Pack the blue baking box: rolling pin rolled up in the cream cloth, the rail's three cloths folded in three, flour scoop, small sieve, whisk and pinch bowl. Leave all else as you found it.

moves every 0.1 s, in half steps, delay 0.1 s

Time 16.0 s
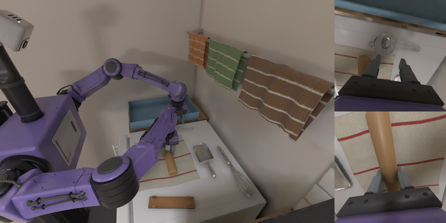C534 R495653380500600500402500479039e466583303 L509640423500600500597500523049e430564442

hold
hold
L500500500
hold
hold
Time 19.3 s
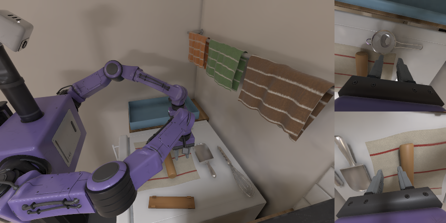C534 R513645367500600500402500478040e466582298 L510644419500600500597500522038e431566440

R549530463 L507542468
R543544467499500498497 L509546467500500500497
R536554472499500498500 L509548464
R525550477 L507542468
R515534487 L505526479
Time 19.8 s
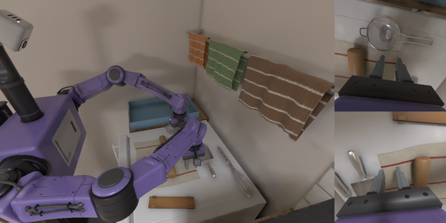C534 R522652360500600500403500478032e467587298 L511653413500600501597500522032e434571436

R507516493
L500502497499500498500
hold
hold
L500500500
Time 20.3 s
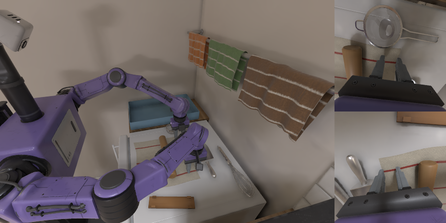C534 R524655359500600500403500478032e467589298 L512655411500600500597500522032e436573434

R500502500 L500502500e500506507
R498508501 L498508501
R498512501 L497514500
R497516500 L497516500
R497518500 L497518500
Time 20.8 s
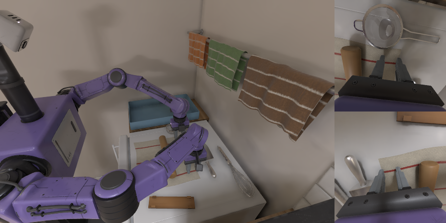C534 R523657359500600500402500478032e467590298 L512657411500600500597500522032e436574435

R499518498 L497516500
R497514500 L497514500
hold
R498504501
hold
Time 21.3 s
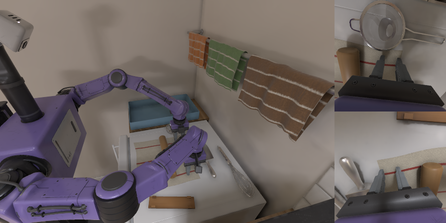C534 R523659359500600500403500478032e467591297 L511659411500600500597500522032e436575435

L500502500
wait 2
R499502498500500500496 L497502500500500500496
R496502498500500500492 L497502500500500500492
R496502498 L494502499
R496502498500500500496 L494502499500500500490
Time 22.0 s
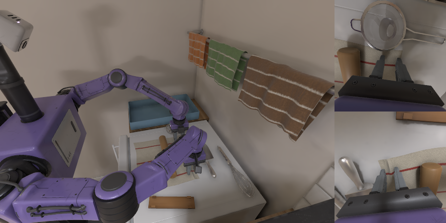C534 R523659359500600500403500478024e467591297 L511659411501600500597499522032e436575435

R494502499
R494502499500500500496 L496502501
R494502499 L496502501500500500494
R496502498501500502496 L494502499500500500490
R496502498 L494502499
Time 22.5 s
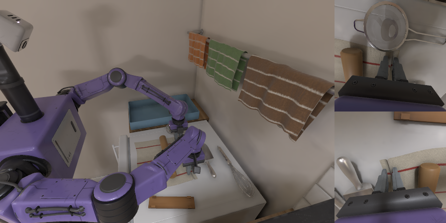C534 R522659358501600500403501478012e467590296 L510659411501600500597499522012e435574435

R496502498498500501497 L494502499500500500497
R493502497 L494502499
R493502497500500500497 L494502499500500503497
R494502499 L496502501
R496502498 L496502501
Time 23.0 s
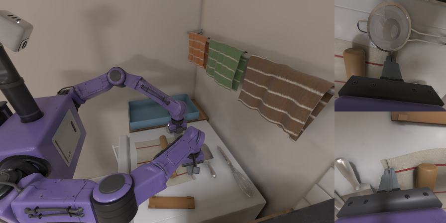C534 R521659358500600500403500478002e467590295 L509659411500600500597500522002e435573436

R494502499 L494502499500500500500
L494502499
hold
hold
hold
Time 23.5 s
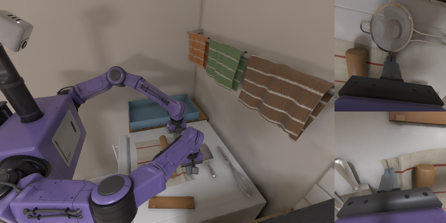C534 R520659358500600501403500478002e467590294 L508659410500600500597500522002e435572436

hold
Le500510514
Re502508499 Le501520526
Le501530536
R500500500 L500500500e499532537
R497488500500500493500 L497488500501500492500e491506536
R496474498502500486500 L496474501504500485500
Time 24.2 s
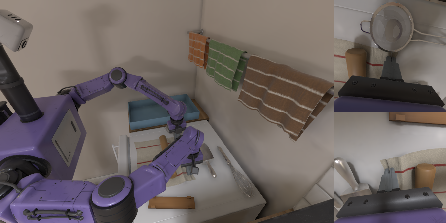C534 R520659358500600501403500478002e467590294 L508659410500600500597500522002e435576441

R490462497505500479500 L492462499505500479500
R488456496507500475500 L488454496505500477500
R482456496506500471500 L483454497506500471500
R481456494507500468500 L482456496507500468500
R477460495507500465500 L477460495507500465500
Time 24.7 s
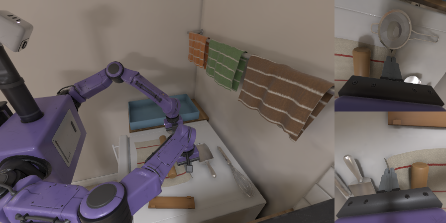C534 R518653357514599503403514478002e465586286 L506653410513599503597486522002e430568446

R471462494509500464500e477478440 L470462492509500464500e453430509
R465466493509500461500e475486437 L464466491509500461500
R461470491510500459500 L461470491509500457500
R459476490510500456500 L459476490510500456500
R456482490510500456500 L455480488510500456500
